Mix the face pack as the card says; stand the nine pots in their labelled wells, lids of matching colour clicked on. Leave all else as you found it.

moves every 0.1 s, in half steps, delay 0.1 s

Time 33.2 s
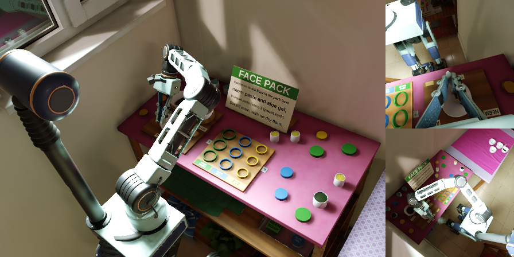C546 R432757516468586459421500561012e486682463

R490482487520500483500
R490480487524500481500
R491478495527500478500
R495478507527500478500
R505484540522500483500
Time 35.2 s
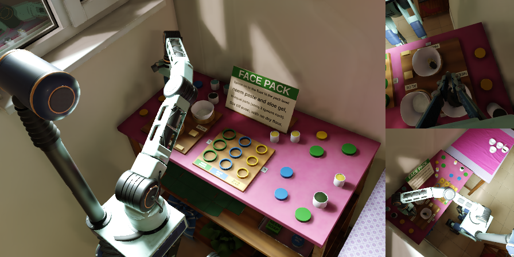C546 R439764552482596476421500561012e467693482

R505514507520500485500
R505510507517500488500
R505506505518500486500
R502504500522500483500e508460471
R500500498526500481500
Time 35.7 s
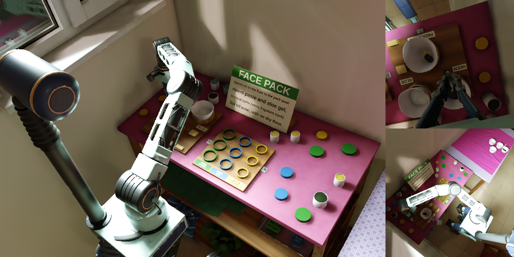C546 R440767553497600495421500561012e471682474

R498496498528500480500
R498494496527500478500
R495490493526500481500
R490488487522500483500
R488486483518500486500
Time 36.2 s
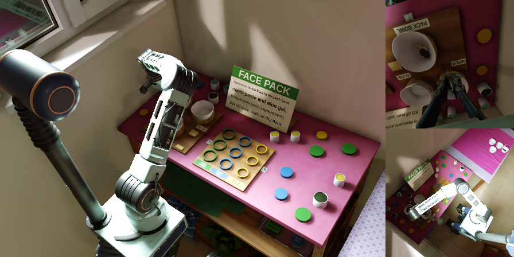C546 R439766552515597520421500561012e469668465

R483486480513500490500
R483486478509500493500e486476482
R488492485
hold
hold
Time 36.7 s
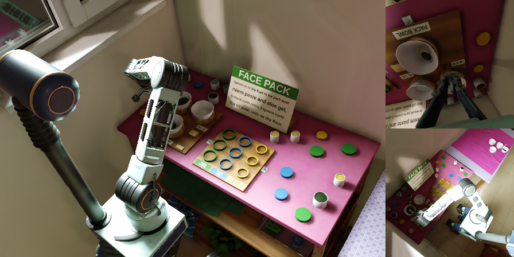C546 R436763547524592532421500561012e464660460

R500500500
hold
hold
hold
hold
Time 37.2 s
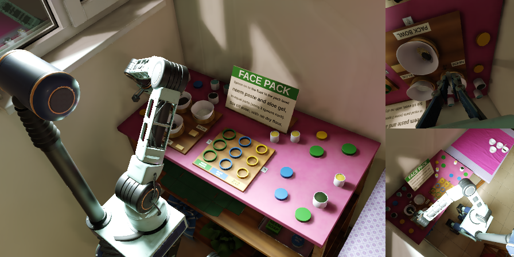C546 R436763547524592531421500561012e464660460

hold
hold
hold
hold
hold
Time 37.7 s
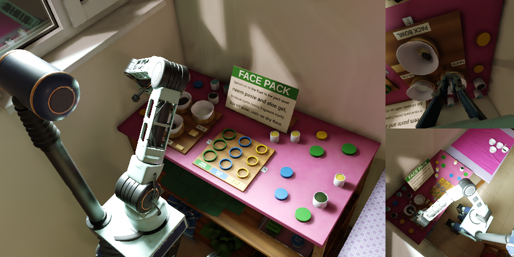C546 R436763547524592531421500561012e464660460

hold
hold
hold
hold
hold
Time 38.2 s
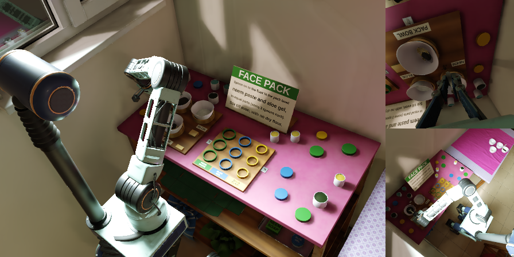C546 R436763547524592531421500561012e464660460

hold
hold
hold
hold
hold
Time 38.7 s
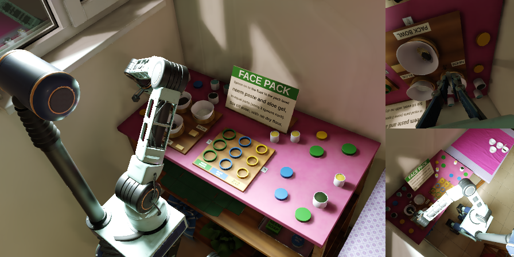C546 R436763547524592531421500561012e464660460

hold
R495498478498500502500
R488494453494500503500
R483488428493500505500
R478488412489500507500
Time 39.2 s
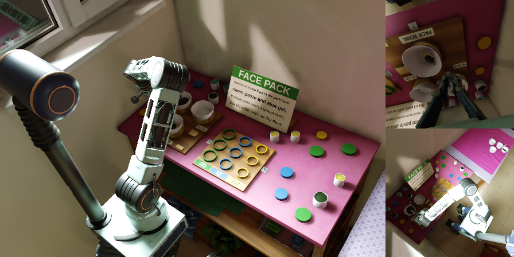C546 R434762542522593530421500561012e464658457

R477488404487500510500
R475488404487500510500e507470445
R479488414483500510500e514482456
R485488429479502513500e524496471
R493488459474502517500
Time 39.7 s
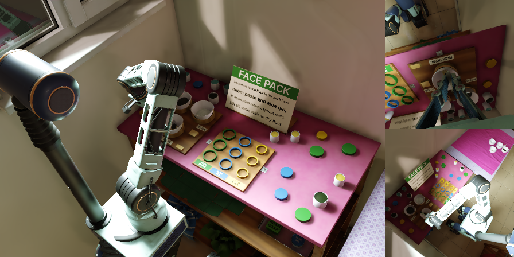C546 R429758518515597520420500561012e465649442

R500490484473500522500
R506492503471500524500
R509494509471500524500
R510496513471500522500
R512496517473500522500
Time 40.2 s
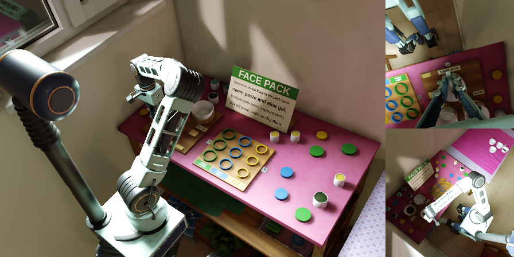C546 R429755514496600495421499561012e477658446

R512498519473500522500
R514504516473500522500
R514510518472500520500
R515512520472500520500
R512516519474500519500
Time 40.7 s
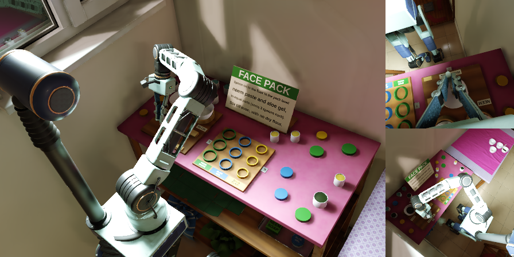C546 R432756518476592469421499561012e483675460

R512516515480500517500
R507510507489500507500
R500502502496500502500
hold
hold
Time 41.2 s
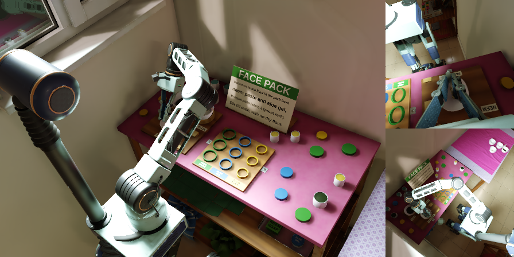C546 R435759521466583456421500561012e483687469

hold
hold
hold
hold
hold
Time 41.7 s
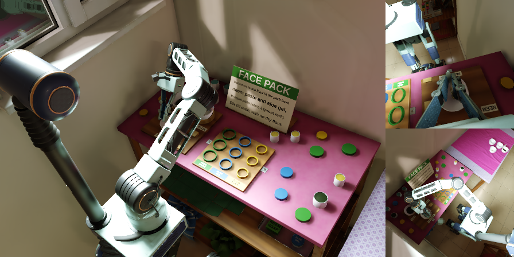C546 R435759521465583456421499561012e483687469

hold
hold
hold
R498500496
R495502493
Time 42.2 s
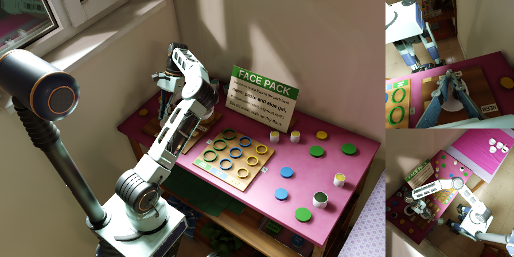C546 R435759521465583456421499561012e483687469

R493500491
R493498491
R491496489502500498500
R491494489504500498500
R493490489505500495500
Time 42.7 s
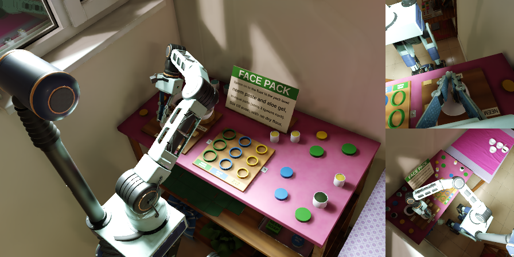C546 R433759519466583456421500561012e484685467

R493488489507500495500
R491488489511500491500
R490486487515500488500
R492482485520500485500
R494480487522500483500e494446454
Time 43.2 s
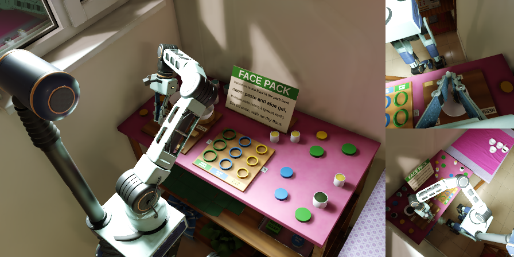C546 R430755516472589464421500561012e483676461

R498480488524500481500
R507480491524500481500
R529484502522500483500
R553490517518500486500
R573496531511500493500
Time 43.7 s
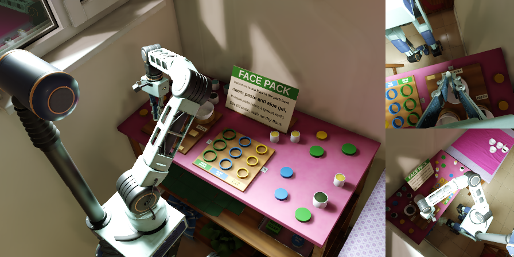C546 R432750513489598485421500561012e480662448

R586500539
R593504544502500498500
R588504541
R575502535503500496500
R556504527
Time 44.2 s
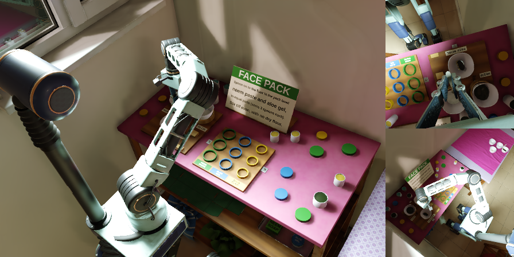C546 R454750524492599490421500561012e485665447

R530502514
hold
hold
hold
R500500500
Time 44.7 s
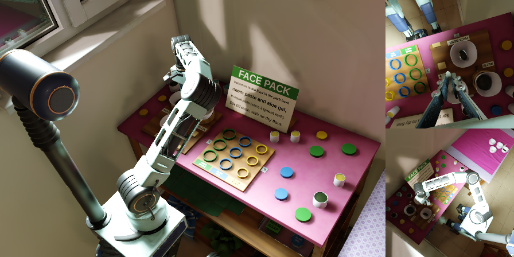C546 R462751527494599492421500561012e486667448

hold
hold
hold
hold
hold
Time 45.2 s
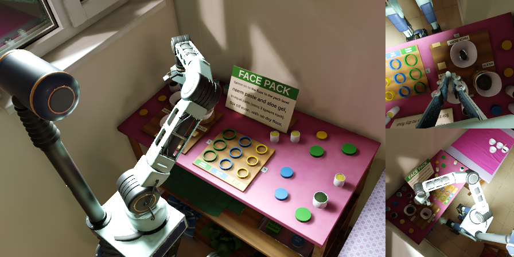C546 R462751527494599492421500561012e486667448

hold
hold
R511512505487500510500e514538528
R521528509474500519500
R522542515469500524500
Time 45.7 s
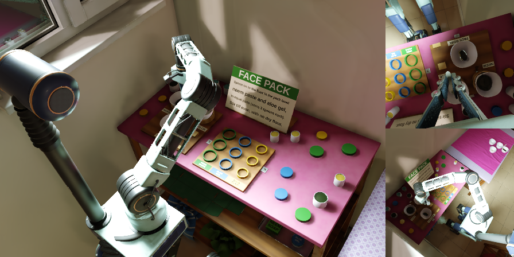C546 R463751528491599489421500561012e487670450

R514540514473500522500
R505534507482500514500
R502528504
R502520502509500491500
R502518502522500481500
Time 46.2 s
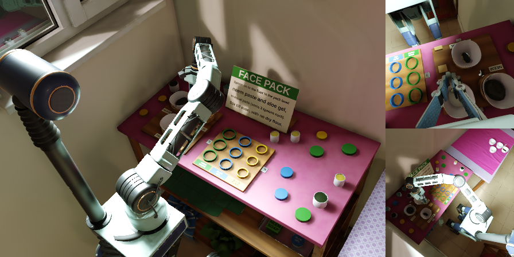C546 R466761530476592469421500561012e488687464

R502514502526500481500
R504514503524500483500
R505514507520500485500
R505510507519500488500
R504506503518500486500
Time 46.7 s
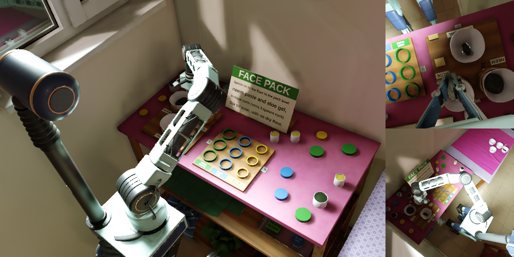C546 R467766531491599488421500561012e490677455

R502504500522500483500e498464466
R498500498526500481500
R498498498528500480500
R497494494527500478500
R495490493526500481500
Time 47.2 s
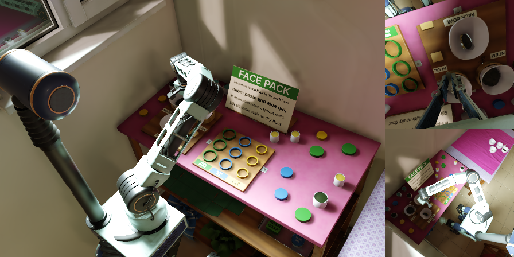C546 R467766532508599510421500561012e487666446

R491486489522500483500
R488486483518500486500
R483486478513500488500
R481488476509500493500
R488494485
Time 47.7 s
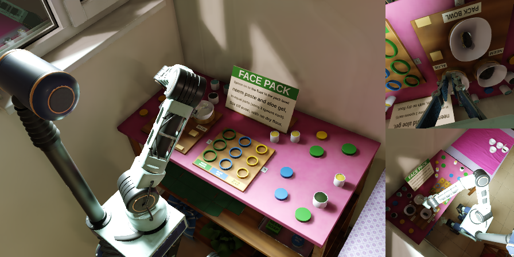C546 R464763528522593529421500561012e476653437

hold
hold
hold
hold
hold
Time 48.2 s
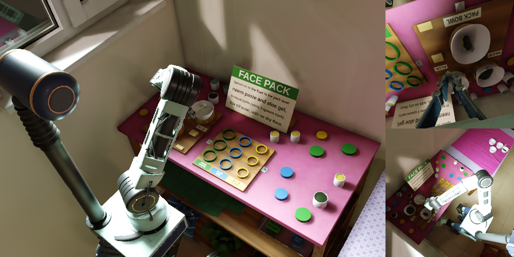C546 R463762526524592530421500561012e474650435

hold
hold
hold
hold
hold
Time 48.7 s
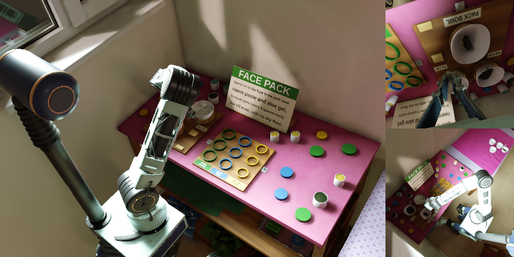C546 R463762526524592530421500561012e474650435

hold
hold
hold
hold
hold
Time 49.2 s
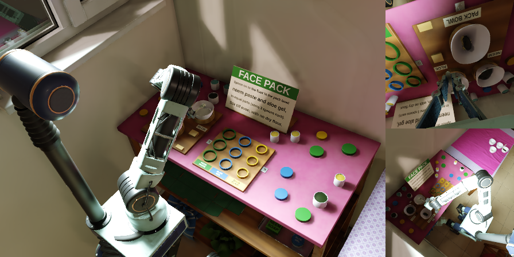C546 R463762526524592530421500561012e474650435

hold
hold
hold
hold
hold
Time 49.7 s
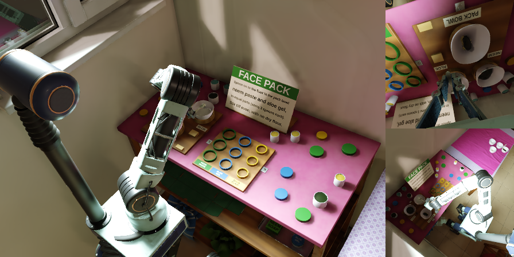C546 R463762526524592530421500561012e474650435

hold
R479496491498500502500
R455494482495500505500
R434490470493500505500e486494500
R417490464491500507500
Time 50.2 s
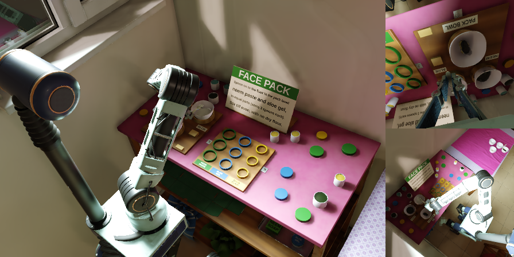C546 R458762524522593529421500561012e473649435

R410490461489500507500
R411490463487500510500
R421490468485500512500
R436488474482500514500
R462490489476500519500
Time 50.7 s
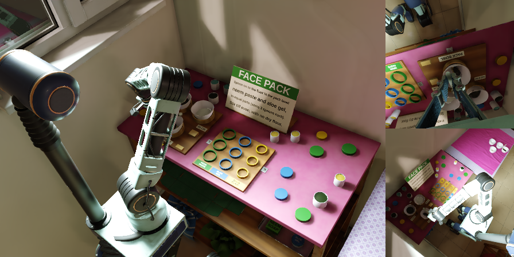C546 R436759514515597519421500561012e468647436

R488492502473500522500
R501492510471500524500
R507492511473500522500
R510496513473500522500
R512498515473500522500
